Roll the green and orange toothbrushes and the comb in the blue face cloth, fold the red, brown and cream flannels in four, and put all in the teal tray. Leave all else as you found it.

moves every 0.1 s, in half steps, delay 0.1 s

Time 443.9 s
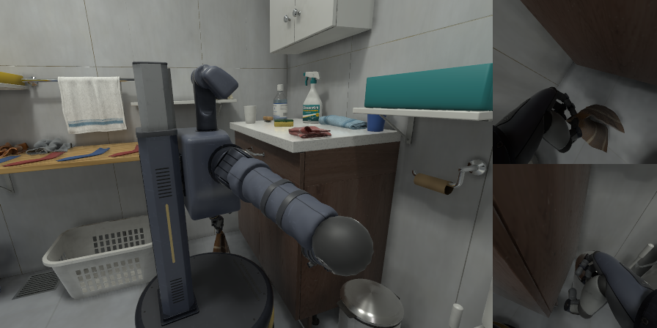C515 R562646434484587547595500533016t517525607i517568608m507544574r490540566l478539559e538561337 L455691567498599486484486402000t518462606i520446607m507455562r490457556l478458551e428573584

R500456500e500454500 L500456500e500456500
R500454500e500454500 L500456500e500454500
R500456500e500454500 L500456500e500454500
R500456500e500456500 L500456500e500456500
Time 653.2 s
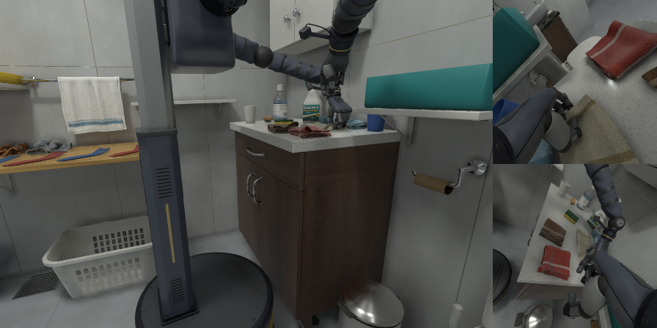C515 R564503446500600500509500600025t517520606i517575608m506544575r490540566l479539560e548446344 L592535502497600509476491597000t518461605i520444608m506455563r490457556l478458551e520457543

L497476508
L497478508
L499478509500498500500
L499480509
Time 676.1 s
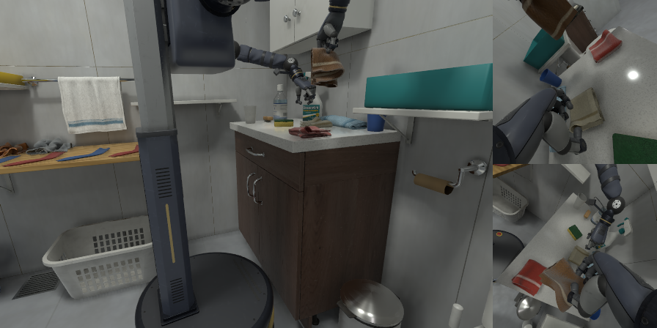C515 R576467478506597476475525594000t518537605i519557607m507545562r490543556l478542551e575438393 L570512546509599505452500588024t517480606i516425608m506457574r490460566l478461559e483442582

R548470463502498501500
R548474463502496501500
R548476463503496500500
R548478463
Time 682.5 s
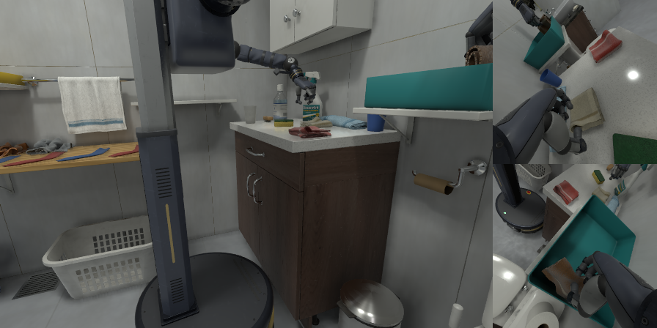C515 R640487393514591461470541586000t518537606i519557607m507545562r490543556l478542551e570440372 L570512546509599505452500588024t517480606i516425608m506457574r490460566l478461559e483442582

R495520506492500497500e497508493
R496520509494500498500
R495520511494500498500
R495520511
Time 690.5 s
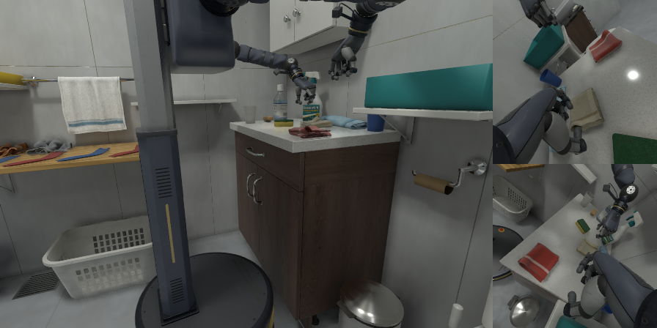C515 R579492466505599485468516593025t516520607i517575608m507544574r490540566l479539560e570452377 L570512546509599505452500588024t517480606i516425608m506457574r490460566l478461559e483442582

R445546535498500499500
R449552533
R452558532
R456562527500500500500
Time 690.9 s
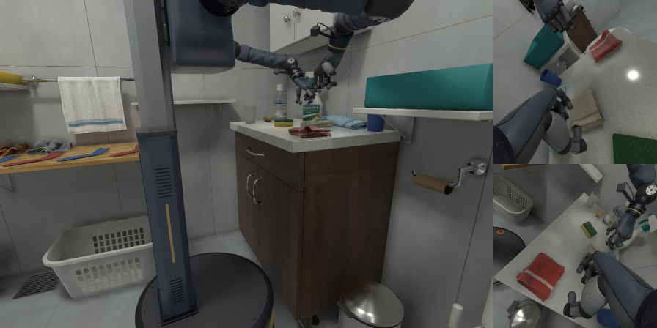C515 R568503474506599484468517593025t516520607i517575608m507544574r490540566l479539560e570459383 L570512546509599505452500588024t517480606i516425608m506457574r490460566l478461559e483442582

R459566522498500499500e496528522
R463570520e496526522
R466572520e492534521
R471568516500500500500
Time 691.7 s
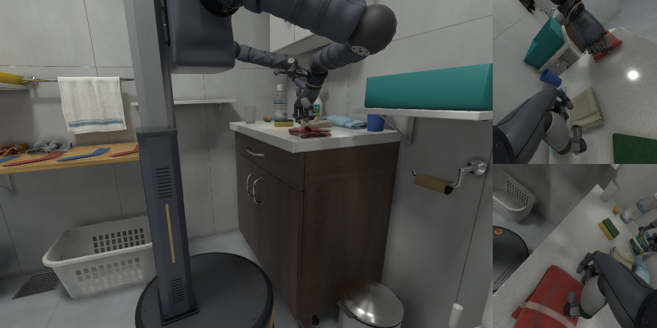C515 R554529482506598482468519593025t516520607i517575608m507544574r490540566l479539560e567471391 L570512546509599505452500588024t517480606i516425608m506457574r490460566l478461559e483442582

hold
hold
hold
R500500500
R500502500
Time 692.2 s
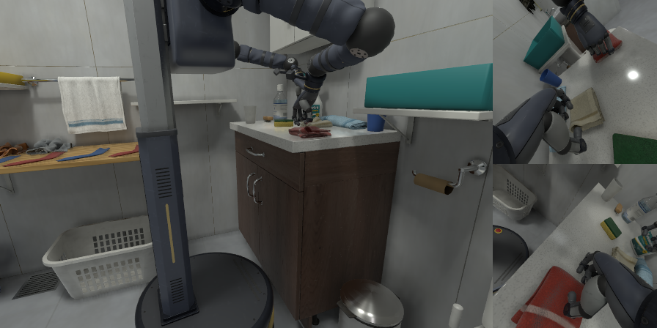C515 R554530482506598482468519593025t516520607i517575608m507544574r490540566l479539560e567471390 L570512546509599505452500588024t517480606i516425608m506457574r490460566l478461559e483442582

R500504500
R500506500
R500508500
R500510500
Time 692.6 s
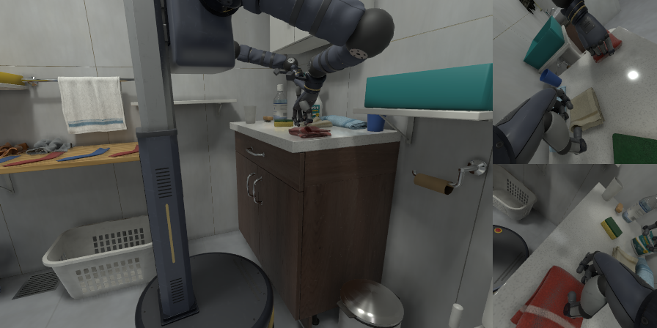C515 R554531482506598482468519593025t516520607i517575608m507544574r490540566l479539560e566472390 L570512546509599505452500588024t517480606i516425608m506457574r490460566l478461559e483442582

R500512500
R500512500
R500510500
R500510500
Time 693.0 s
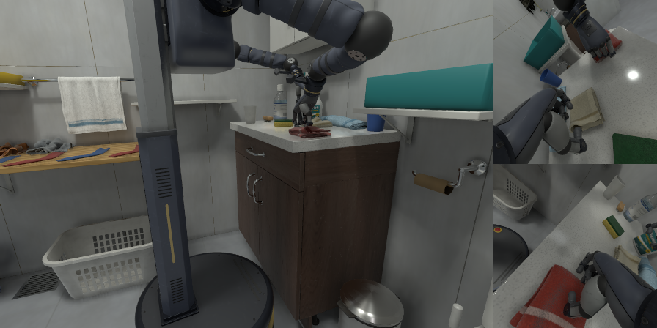C515 R554534482506598482468519593025t516520607i517575608m507544574r490540566l479539560e566473391 L570512546509599505452500588024t517480606i516425608m506457574r490460566l478461559e483442582

R500512500
R500512500
R501510498
R501510498
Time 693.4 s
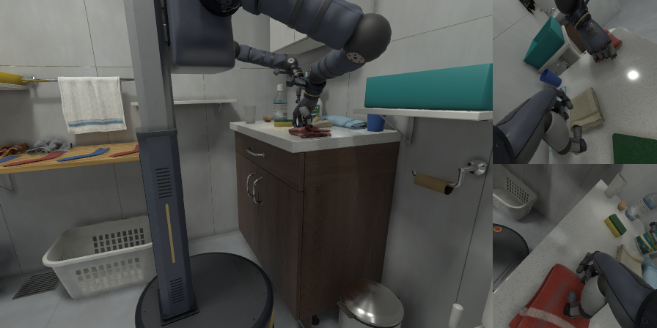C515 R554536482506598482468519593025t516520607i517575608m507544574r490540566l479539560e565474391 L570512546509599505452500588024t517480606i516425608m506457574r490460566l478461559e483442582

R500510500
R500510500t500499500
R500510500
R500510500
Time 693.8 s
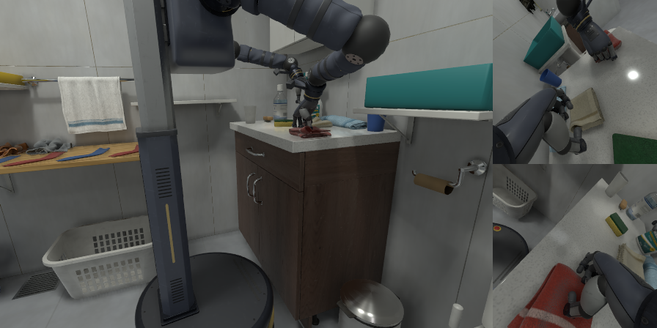C515 R554538482507598482468519593025t517519606i517574607m507544574r490540566l479539560e565474391 L570512546510599505452500588024t517480606i516425608m506457574r490460566l478461559e483442582

hold
R500500500m499500500
hold
hold
hold
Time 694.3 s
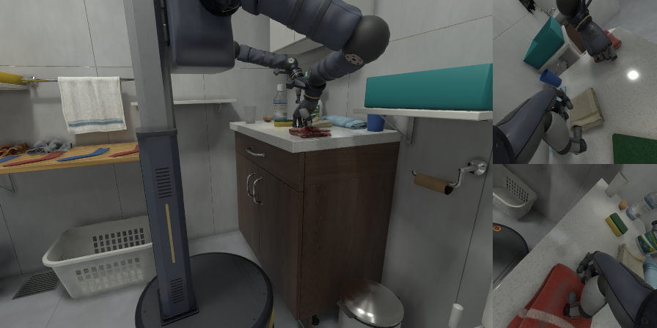C515 R554538482507598482468519593025t517519606i517575608m506544574r490540566l479539560e565474391 L570512546509599505452500588024t517480606i516425608m506457574r490460566l478461559e483442582

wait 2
R501502498m501500500
R500504497
R500506497
Rt499500500
R501506498
R501508498
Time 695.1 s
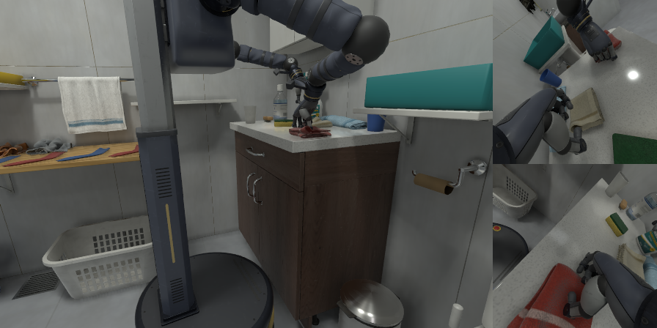C515 R554538482507598482468519593025t516519606i517574607m506544574r490540566l479539560e565475391 L570512546510599505452500588024t517480606i516425608m506457574r490460566l478461559e483442582

Rm499500500
Rt499501501
hold
Ri499500501
Rt500501501
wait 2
R502508497t500500501m501500500
R502508494t500503499i500496499m501500499r500500499l500500499
Rt500506499i501493498m500500497r500500497l500500497
R503506492t501510498i502490497m500500497
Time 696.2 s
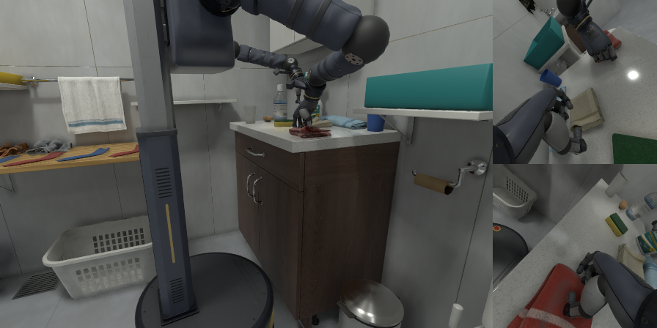C515 R554538482507598482468519593021t517521605i517571607m506544573r490540565l479540559e565475390 L570512546510599505452500588024t517480606i516425608m506457574r490460566l478461559e483442582

Rt501508499i501494498m500500497r500500497l501500497
R501506496t501510499i501494499m500500497r500500497l501500498
R501506496t501509499i501494499m500500497r500500497l501500498
R499504494t501508499i501494499m500500497r500500497l500500498
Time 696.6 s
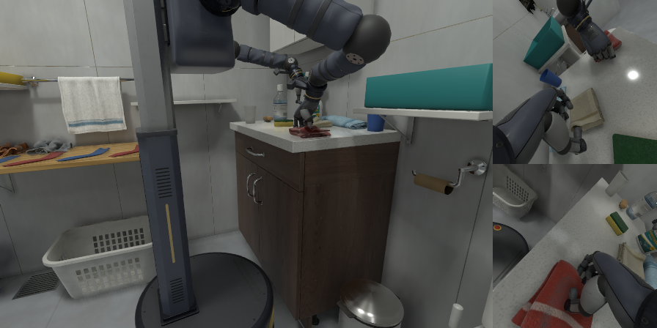C515 R555538481507598482468519593011t517528604i518564605m506544569r490540562l479540556e565474389 L570512546509599505452500588024t517480606i516425608m506457574r490460566l478461559e483442582

R499506494t501508498i501494499m500500497r500500497l500500498
R501508496t501509498i500494499m500500497l500500498
R502506494t501509498i500495500m500500497r500501497l500501498
Rt501509498i500495500l500501498
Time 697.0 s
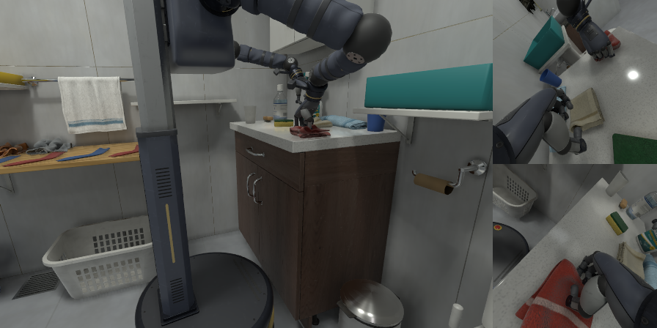C515 R555538480507598482468519593003t517532604i519558604m506544565r490540559l479540553e565474389 L570512546510599505452500588024t517480606i516425608m506457574r490460566l478461559e483442582

R501508496i501495500m500501498
R501508496t501509497i501494499r499501499l500501499
Rt501509497i501493499
R500508497t501509497i501493498r499502499
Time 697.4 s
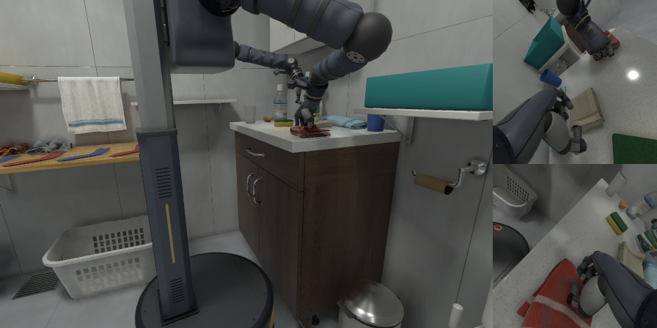C515 R555537479507598482468519593002t517535605i519557605m506545563r490542556l478542551e565474388 L570512546510599505452500588024t517480606i516425608m506457574r490460566l478461559e483442582

Rt501510496i501492498
R500508497499500502500
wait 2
R501508498
hold
Rt502511495
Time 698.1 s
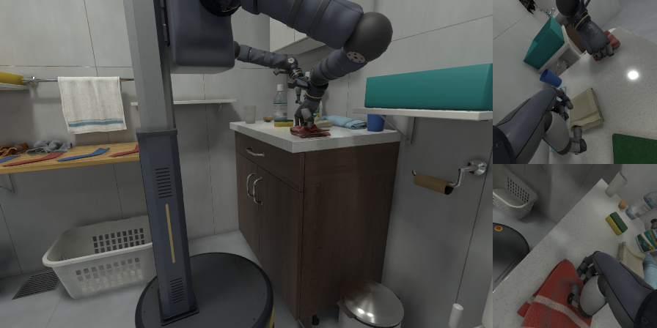C515 R555537479506598482468519593001t517535605i519557606m506545563r490543556l478542551e565474388 L570512546510599505452500588024t517480606i516425608m506457574r490460566l478461559e483442582

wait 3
R501500498
R501500496
R502494494i502492496
R502486494498500499500
R501478491497500498500
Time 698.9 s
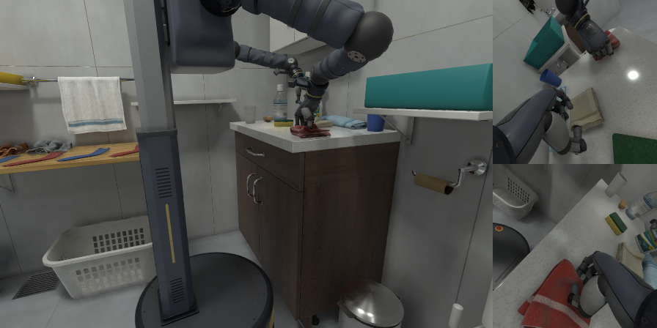C515 R555535479506598481468520593001t517535606i520557606m506545563r490543556l478542551e565473388 L570512546509599505452500588024t517480606i516425608m506457574r490460566l478461559e483442582

R501472491496500499500
R503470492496500499500i500491496
R503470492496500499500
R504470491494500498500
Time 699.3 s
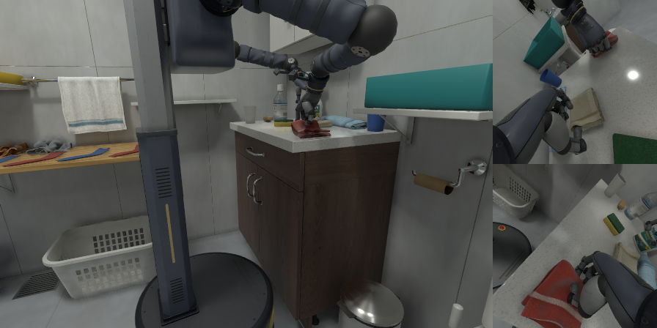C515 R556529477507597479468523592001t517535606i519557606m506545563r490543556l478542551e567470387 L570512546509599505452500588024t517480606i516425608m506457574r490460566l478461559e483442582

R504472491494500498500
R503472492494500498500
R504470491
R504472491496500499500
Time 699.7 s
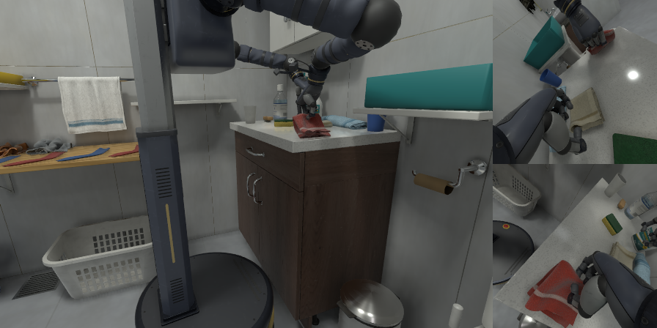C515 R557523475509596475469527591001t517535606i519557606m506545563r490543556l478542551e568466387 L570512546509599505452500588024t517480606i516425608m506457574r490460566l478461559e483442582

R504472491496500499500
R504470491496500499500
R504472491
R506472492498500499500
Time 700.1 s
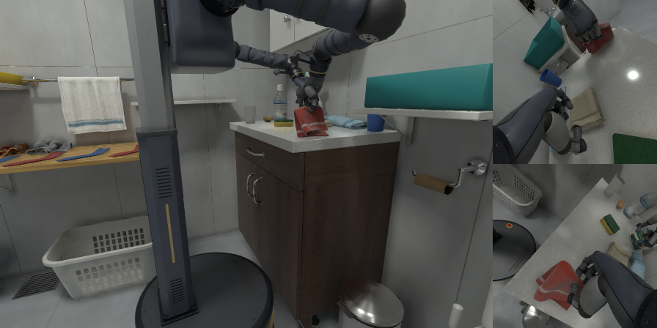C515 R558516472509596472469529590001t517535606i519557606m506545563r490543556l478542551e569463386 L570512546509599505452500588024t517480606i516425608m506457574r490460566l478461559e483442582

R506472492498500499500
R505470494
R505470494497500500500t502511494
R506470495
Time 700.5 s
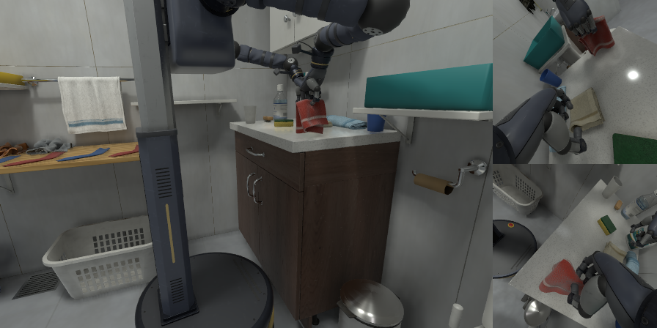C515 R559511471510595472469530590001t517535606i519557606m506545563r490543556l478542551e570460385 L570512546509599505452500588024t517480606i516425608m506457574r490460566l478461559e483442582

R505470496498500499500
R507470497
R505472496
R505474496
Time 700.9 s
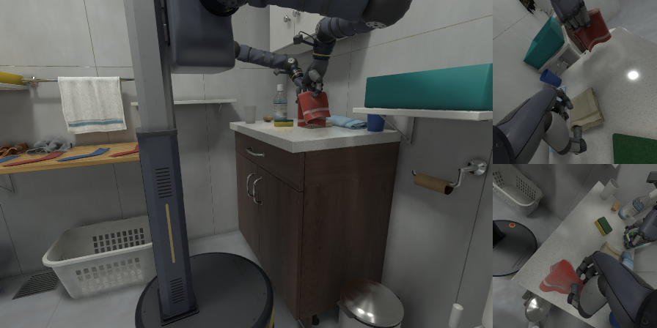C515 R561503470510595471469531590001t517535606i519557606m506545563r490543556l478542551e571457385 L570512546509599505452500588024t517480606i516425608m506457574r490460566l478461559e483442582

R504476498
R503484500
R503490500
hold
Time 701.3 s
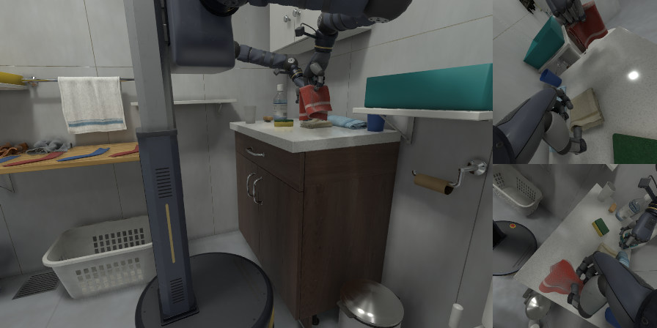C515 R561500470510595471469531590001t517535606i519557606m506545563r490543556l478542551e571455385 L570512546509599505452500588024t517480606i516425608m506457574r490460566l478461559e483442582

hold
hold
hold
hold
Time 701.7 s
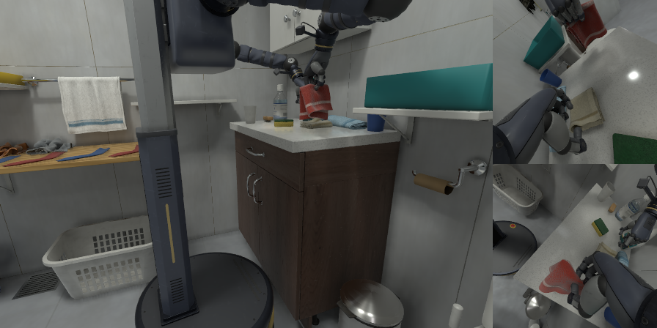C515 R561499470510595471469531590001t517535606i519557606m506545563r490543556l478542551e571455385 L570512546509599505452500588024t517480606i516425608m506457574r490460566l478461559e483442582

hold
hold
hold
R501496498e502488497
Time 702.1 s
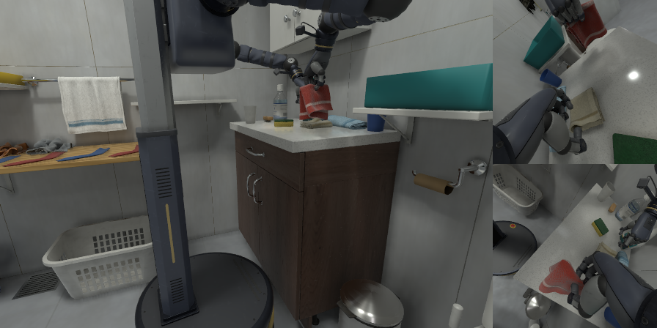C515 R561499470510595471469531590001t517535606i519557606m506545563r490543556l478542551e571455385 L570512546509599505452500588024t517480606i516425608m506457574r490460566l478461559e483442582

R503492500e502490497
R504486498
R507482497
R512474497502502501500
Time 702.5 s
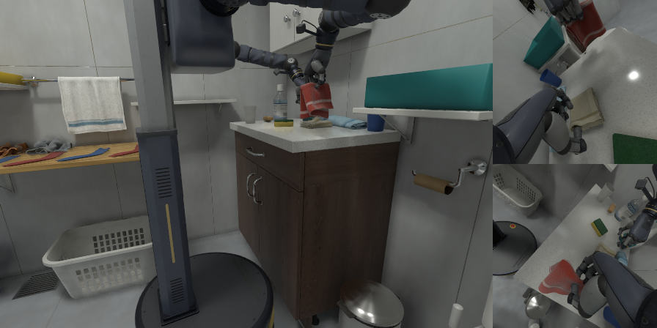C515 R563497469510595471469531590001t517535606i519557606m506545563r490543556l478542551e572453384 L570512546509599505452500588024t517480606i516425608m506457574r490460566l478461559e483442582

R514466495
R516460494503500500500
R519454494
R525450493502500501500
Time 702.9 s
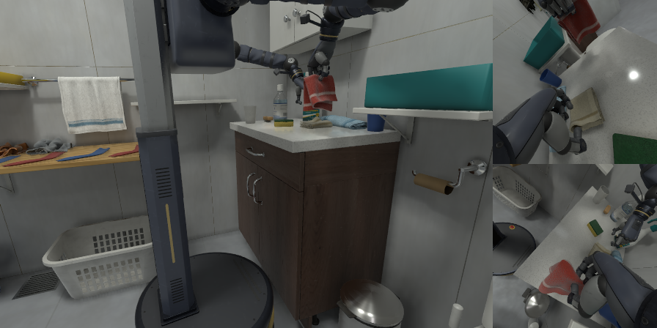C515 R566489469510596473469529591001t517535606i519557606m506545563r490543556l478542551e572449383 L570512546509599505452500588024t517480606i516425608m506457574r490460566l478461559e483442582

R526450491502500501500
R529450491502500501500
R530452489502500501500
R534454490
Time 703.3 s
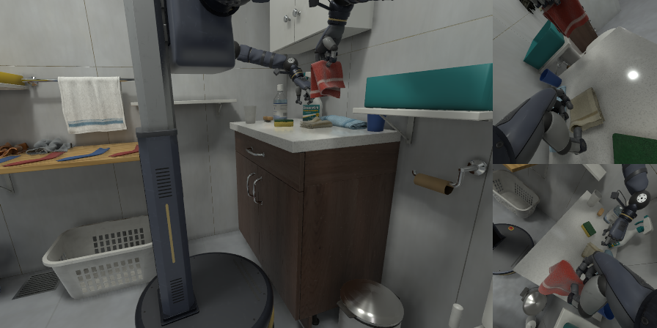C515 R572478467509596474469527591001t517535606i519557606m506545563r490543556l478542551e573445382 L570512546509599505452500588024t517480606i516425608m506457574r490460566l478461559e483442582

R535458489502500501500
R538460488
R541464488
R544466487501500498500
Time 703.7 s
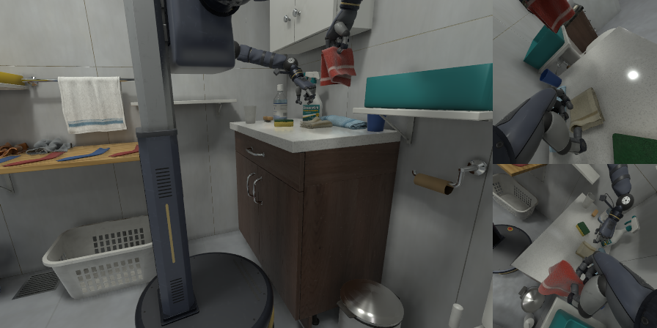C515 R581468464508597475469526591001t517535606i519557606m506545563r490543556l478542551e573441382 L570512546509599505452500588024t517480606i516425608m506457574r490460566l478461559e483442582

R545470486e501480498
R546474481500500500500e502480501
R548476481e500488500
R548478481e500488500
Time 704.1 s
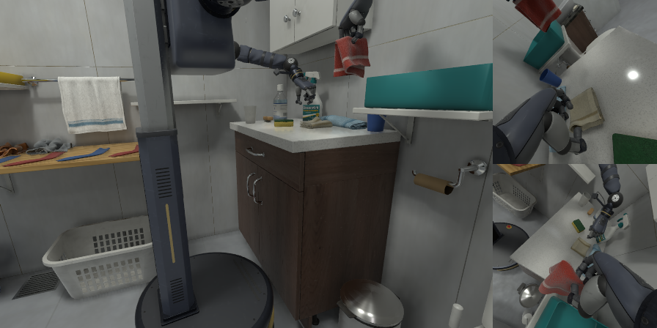C515 R590463461508597476469525592000t517535606i519557606m506545563r490543556l478542551e573437382 L570512546509599505452500588024t517480606i516425608m506457574r490460566l478461559e483442583

R548484478
R548486475
R547488472
R547492469498500499500
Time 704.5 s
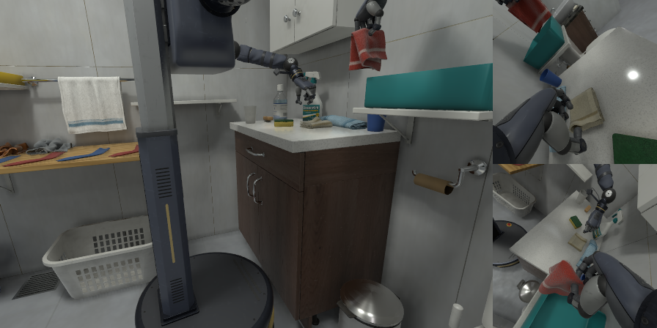C515 R601459456508597476469525592000t517535606i519557606m506545563r490543556l478542551e573435382 L570512546509599505452500588024t517480606i516425608m506457574r490460566l478461559e483442582

R545496468
R542500466498500499500
R541504463497500498500
R540506462497500498500
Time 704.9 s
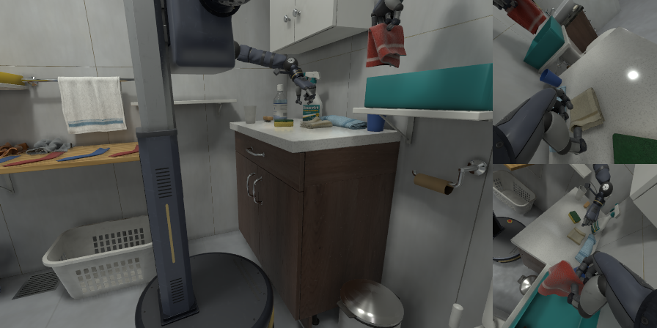C515 R611459448508597475469526591001t517535606i519557606m506545563r490543556l478542551e573435382 L570512546509599505452500588024t517480606i516425608m506457574r490460566l478461559e483442582

R538510461496500499500
R535514459494500498500
R532516459495500496500
R528520458495500496500e493500485
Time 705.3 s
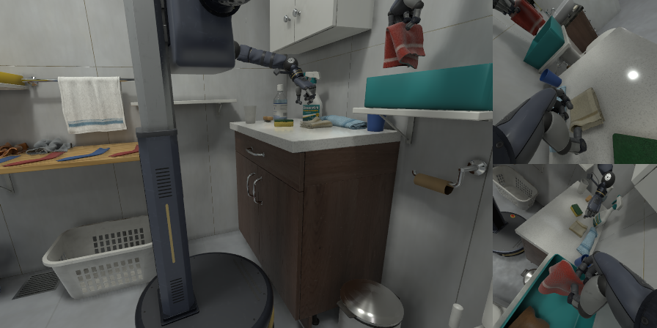C515 R619461440509596472469529590001t517535606i519557606m506545563r490543556l478542551e573435381 L570512546509599505452500588024t517480606i516425608m506457574r490460566l478461559e483442582

R524524456494500498500e495498486
R522526456494500498500
R520530458492500497500
R520532458492500497500
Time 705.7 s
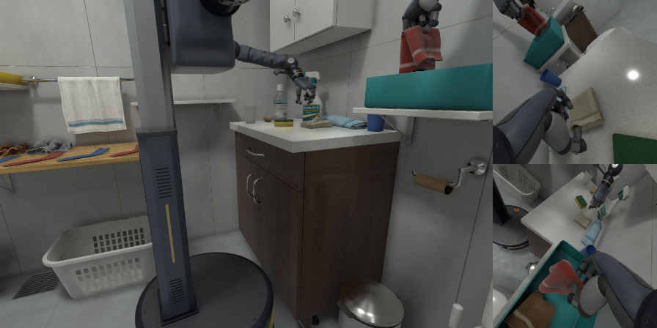C515 R625468429511594467470535589001t517535606i519557606m506545563r490543556l478542551e572436378 L570512546509599505452500588024t517480606i516425608m506457574r490460566l478461559e483442582

R518532458492500497500
R515534459492500497500
R512534462492500497500
R511530468494500498500
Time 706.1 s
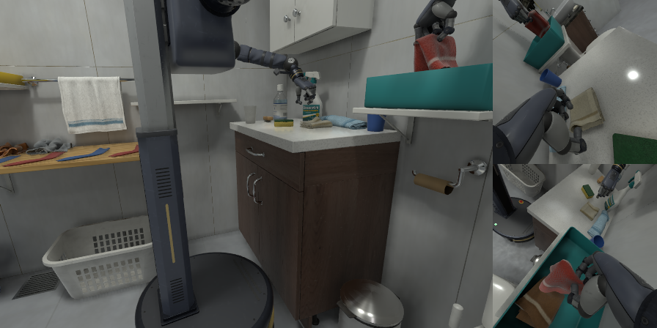C515 R629475419513592462471540587001t517535606i519557606m506545563r490543556l478542551e571438375 L570512546509599505452500588024t517480606i516425608m506457574r490460566l478461559e483442582

R510524475494500498500
R507520480
R504516484497500498500
R504510488497500498500
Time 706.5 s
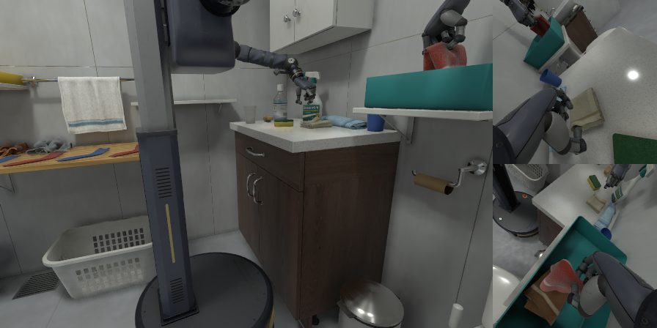C515 R631480415514590459471543585001t517535606i519557606m506545563r490543556l478542551e570440374 L570512546509599505452500588024t517480606i516425608m506457574r490460566l478461559e483442582

R502504494
hold
R500500500
hold
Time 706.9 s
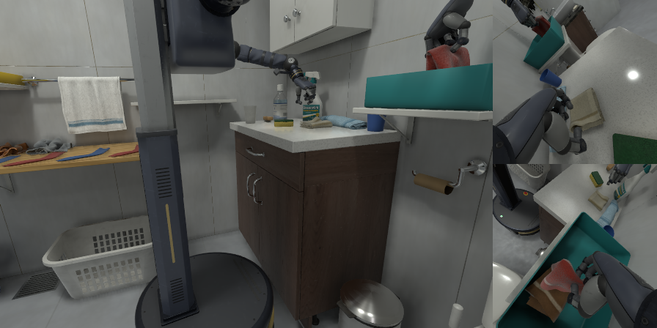C515 R631481414514590459471544585001t517535606i519557606m506545563r490543556l478542551e570440373 L570512546509599505452500588024t517480606i516425608m506457574r490460566l478461559e483442582

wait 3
R499502502
R499504502497500500500
R498510503496500499500
R497514508
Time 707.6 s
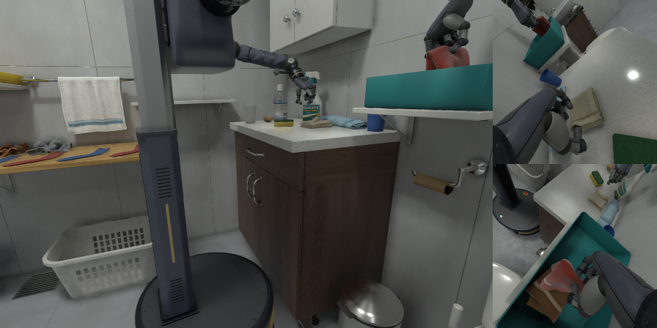C515 R631481414514589457471545585001t517535606i519557606m506545563r490543556l478542551e570440374 L570512546509599505452500588024t517480606i516425608m506457574r490460566l478461559e483442582

R496518509496500499500
R495518511494500498500
R495518514
R494518515498500499500
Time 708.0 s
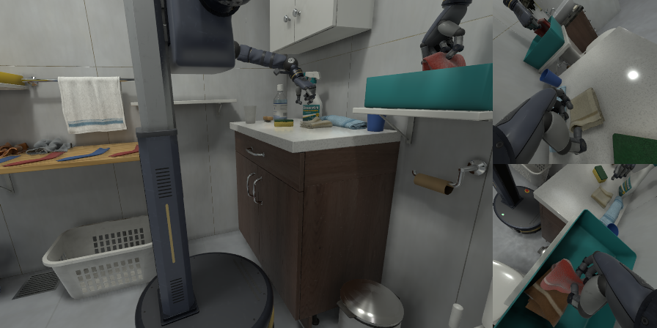C515 R630485416515588455472548583001t517535606i519557606m506545563r490543556l478542551e570442375 L570512546509599505452500588024t517480606i516425608m506457574r490460566l478461559e483442582

R493516517498500499500
R494516518498500499500
R494516518
R492516519e502500504
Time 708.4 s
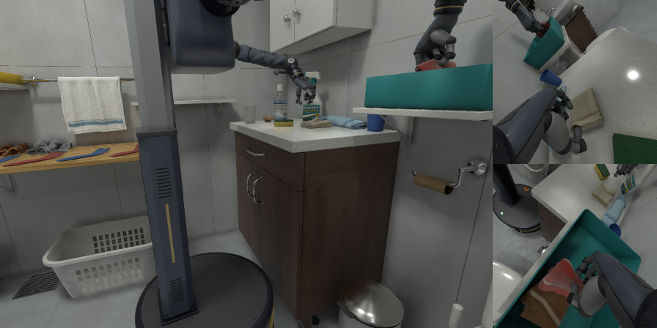C515 R629490420516587454472549583001t517535606i519557606m506545563r490543556l478542551e571444376 L570512546509599505452500588024t517480606i516425608m506457574r490460566l478461559e483442582

R492514519
R494514518503500500500
R494516518503500502500
R494516518503500502500
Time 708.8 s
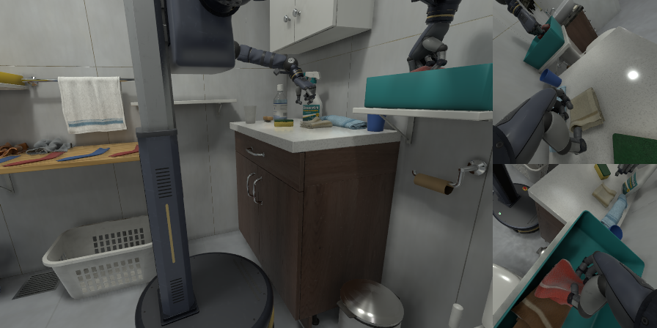C515 R627493424515588454472548583001t517535606i519557606m506545563r490543556l478542551e571444377 L570512546509599505452500588024t517480606i516425608m506457574r490460566l478461559e483442582

R494516518504500501500
R493516517506500502500
R493516517506500502500
R494516515507500500500
